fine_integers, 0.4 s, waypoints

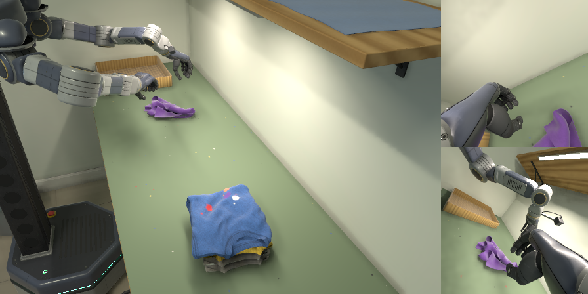R 448 -21 955, 24 42 -88, 45 75 48, 26, tips 15 29 123, 21 69 125, 4 71 125, -12 70 121, -28 72 110. L 639 139 941, 6 2 -100, -95 -32 -6, 24, tips 16 -30 123, 21 -68 125, 4 -70 125, -12 -69 121, -28 -71 109. Base. Camera 336 -1324 1563, 26 79 -56, 95 -31 1
44830,-2087,95507,7777,28184,7266,2577,1538,2940,12306,2107,6906,12503,428,7128,12499,-1243,6993,12139,-2789,7195,10951,63882,13884,94142,-25099,17996,-551,2373,1587,-3031,12265,2074,-6810,12467,380,-6997,12462,-1217,-6903,12144,-2785,-7143,10916,0,0,0

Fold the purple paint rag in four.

46834,37,90715,6861,27908,8725,2564,1478,2425,12468,2107,6961,12607,428,6928,12499,-1245,6956,12141,-2781,7156,10951,63645,12738,89825,-25812,17549,-236,2412,1495,-2552,12449,2104,-6862,12571,380,-6864,12471,-1219,-6872,12145,-2778,-7110,10915,3,-14,-1
